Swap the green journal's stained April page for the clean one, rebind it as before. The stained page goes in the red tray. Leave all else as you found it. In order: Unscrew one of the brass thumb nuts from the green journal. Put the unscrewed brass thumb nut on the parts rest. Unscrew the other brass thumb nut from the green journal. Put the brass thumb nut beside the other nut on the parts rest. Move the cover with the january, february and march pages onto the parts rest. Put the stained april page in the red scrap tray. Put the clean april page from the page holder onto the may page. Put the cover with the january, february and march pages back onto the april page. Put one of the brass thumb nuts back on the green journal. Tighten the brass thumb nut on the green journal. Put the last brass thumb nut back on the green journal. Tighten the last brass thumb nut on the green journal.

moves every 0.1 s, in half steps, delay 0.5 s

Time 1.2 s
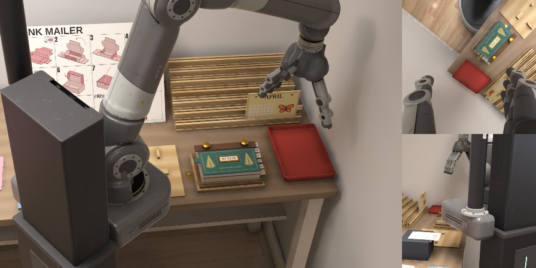C543 R579771576500600500428500569152t500408676i530590678m500590678r470590678e496670532

hold
B496500505
B487500518
B474499535
B463498550
R496498501 B456498559
B452497563
R500500500 B452497564
B457498557
B465498546
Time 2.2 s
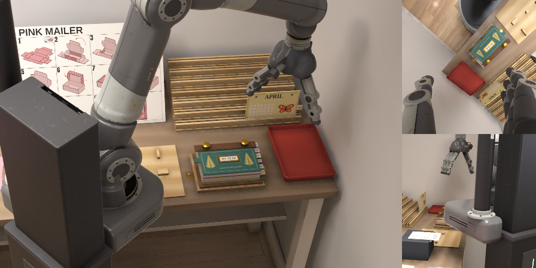C543 R565771579500600500421500562152t500408676i530590678m500590678r470590678e486670528

R504502501 B475499533
B488500515
R504502499
hold
hold
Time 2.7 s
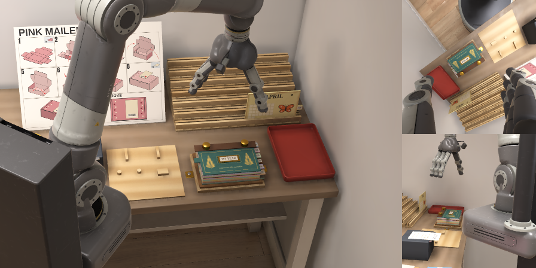C543 R531771582500600500410500543152t500408676i530590678m500590678r470590678e466670514

hold
hold
hold
hold
hold
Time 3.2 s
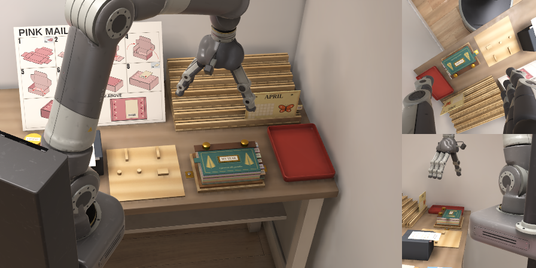C543 R527771581500600500409500540152t500408676i530590678m500590678r470590678e464670512

Ri500504499r500504499
Ri500514494r500514494
Ri500522488r500522488
Ri500522487r500522487
Ri500516489r500516489
Ri500513490r500513490
Ri500506495r500506495
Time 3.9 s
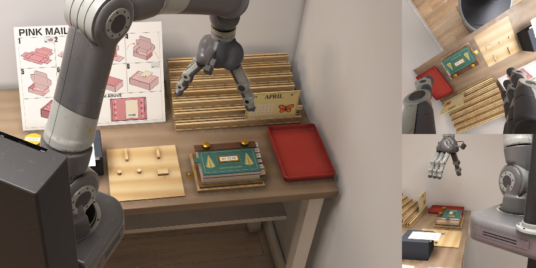C543 R527771581500600500408500540152t500408676i530595677m500590678r470595677e464670512

Ri500509492r500509492
Rt500502500i500506495m500499500r500505495
R505506503500506500500t500510500m500490500
R513516507500516500500t500512500m500488500
R529534515500532500500t500511499m500489499r500504496
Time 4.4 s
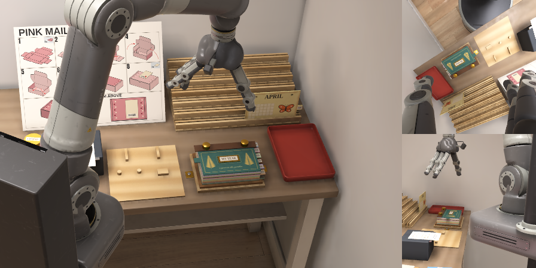C543 R527771581500600500408500540152t500407676i530619662m500590678r470619662e464670512

R544550522500552500500t500509499m500490499
R557566528500566500500t500507500m500489500
R566576534500576498500t500507500m500488500
R566584534500578498500t500507500m500488500
R563588531502572499500t500507500m500488500
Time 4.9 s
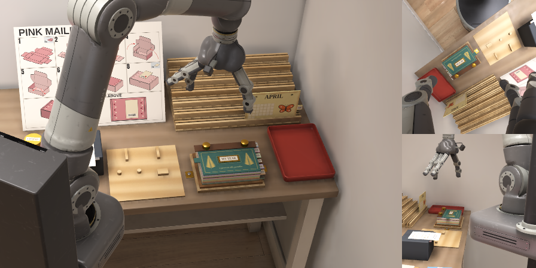C543 R530775583500600500415500552136t500419676i530625657m500578678r470619662e467672516

R548590523502554499500t500507500m500488500
R528590513502532499500t500508499m500488500
R513574507502516499500t500509500m500488500
R504550501t500509500m500488500
R500528500t500509500m500488500
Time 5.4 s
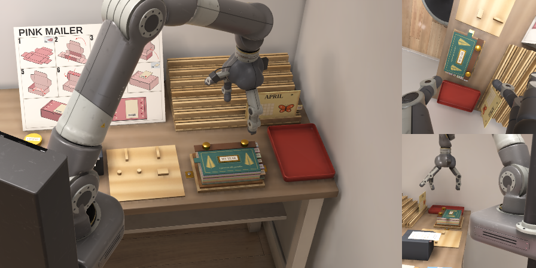C543 R547796592499600499468501595109t500429676i530625657m500561678r470619662e482684533

R498512500500498498500t500510500m500488500
R500504500t500510500m500488500
Rt500510500m500488500
Rt500511500m500495500
Rt500512500m500495500
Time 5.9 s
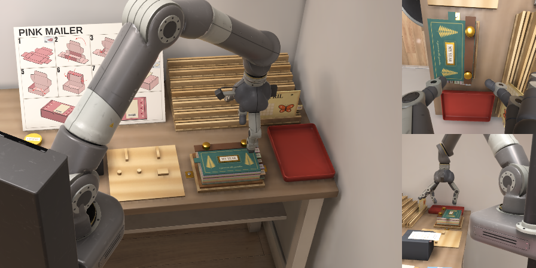C543 R551814594499600500484500599080t500440676i530625657m500543678r470619662e488691540

R498500500t500512500m500497500
Rt500512500
Rt500512500
Rt500503499i500499501m500494499r500505496
Rt500502500i500499500m500499500r500505495
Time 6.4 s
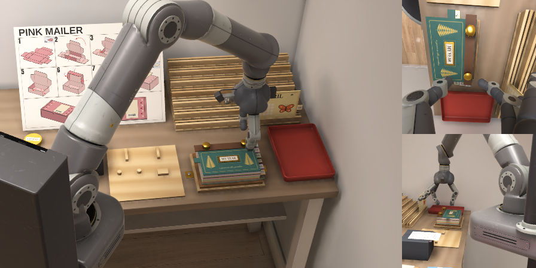C543 R551814594500600500483500599052t500454676i530625657m500530678r470619662e488692540

Rt500503499m500498499
Rt500501500i500501499m500502500
R500502500500508500500t500502500i500501499m500499500r500504496
R500504500500518500500t500505499i500497503m500492498r500502498
R500508498500534500500t500510497i500493506m500485495r500498501
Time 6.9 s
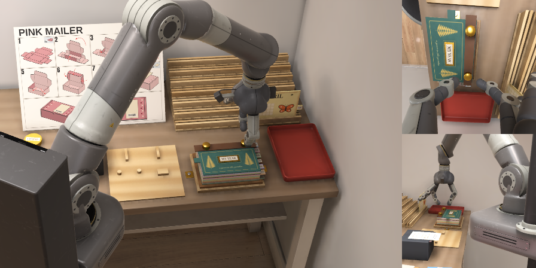C543 R551814594500600500483500599036t500466676i530624658m500525678r470621660e488691540

R501514496500550500500t500502500i500498502m500503501r500501500
R500516498500548500500t500500501i500503498r500507493
R500518500500536500500r500510491
R500520500500522500500r500507494
R500522500
